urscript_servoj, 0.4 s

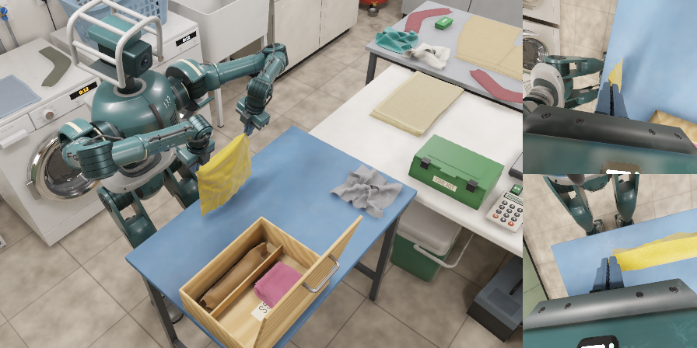R joints 124 13 -106 110 137 -74 84, 274 9 1061, -29 1 -96, 2 100 0, 3. L joints 98 66 -80 127 119 -109 -23, 284 250 1062, -29 0 -96, 96 0 -29, 3. Torso joints 396. Base. Camera 1146 -596 2084, -48 50 -72, 75 66 -4
servoj([2.1562, 0.2349, -1.8447, 1.9283, 2.3910, -1.2993, 1.4704]) # right
rq_move(249) # right
servoj([1.7154, 1.1439, -1.3948, 2.2163, 2.0818, -1.8979, -0.3948]) # left
rq_move(249) # left
set_torso([0.396])
set_base([0.000, 0.000, 0.0000])

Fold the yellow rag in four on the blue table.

servoj([2.1507, 0.2362, -1.8492, 1.9255, 2.3854, -1.2978, 1.4662]) # right
rq_move(242) # right
servoj([1.7101, 1.1391, -1.3977, 2.2105, 2.0739, -1.8950, -0.3985]) # left
rq_move(244) # left
set_base([0.000, 0.000, 0.0001])
